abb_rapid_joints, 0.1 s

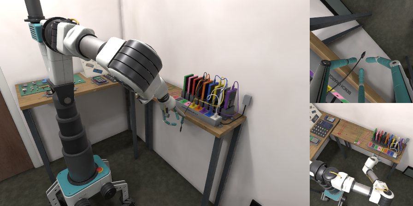R joints 76 90 -122 132 15 -47 -25, 448 -405 818, 52 -5 -85, -18 97 -17, 30, tips 0 -21 200, 18 11 200, -18 11 199. Torso joints 380. Base. Camera -181 -922 1358, 58 66 -47, 75 -66 0
MoveAbsJ [76.0,90.0,-122.1,132.2,15.4,-46.6,-25.4], vmax, fine, tool0;
g_MoveTo 29.5;
Set_thumb [0.0,-21.3,199.9];
Set_index [18.5,10.6,199.6];
Set_middle [-18.0,10.7,199.3];
Set_torso [379.8];
Set_base [0.0,0.0,0.0];

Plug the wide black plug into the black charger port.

MoveAbsJ [74.4,90.0,-122.4,129.8,11.9,-42.4,-36.5], vmax, fine, tool0;
Set_index [18.8,10.3,199.5];
Set_middle [-18.0,10.8,199.3];
Set_base [-0.2,0.0,0.0];
